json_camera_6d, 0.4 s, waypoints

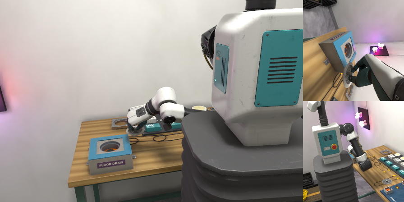R -70 118 968, -15 51 84, -96 13 -25, 0, tips 15 36 125, 16 58 126, 7 44 67, -10 41 59, -21 40 54. Base. Camera 1384, -4 -94 -34
{"arm": {"position": [-0.070, 0.118, 0.968], "rotation": [0.241, 0.848, -0.473, -0.958, 0.131, -0.253], "gripper": 0.000, "thumb": [0.015, 0.036, 0.125], "index": [0.016, 0.058, 0.126], "middle": [0.007, 0.044, 0.067], "ring": [-0.010, 0.041, 0.059], "little": [-0.021, 0.040, 0.054]}, "base": [0.000, 0.000, 0.000]}

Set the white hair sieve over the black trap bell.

{"arm": {"position": [-0.136, 0.142, 0.938], "rotation": [0.456, 0.803, -0.384, -0.824, 0.218, -0.523], "gripper": 0.000, "thumb": [0.015, 0.044, 0.123], "index": [0.017, 0.051, 0.124], "middle": [0.006, 0.044, 0.067], "ring": [-0.010, 0.041, 0.059], "little": [-0.021, 0.040, 0.053]}, "base": [0.000, 0.000, 0.000]}
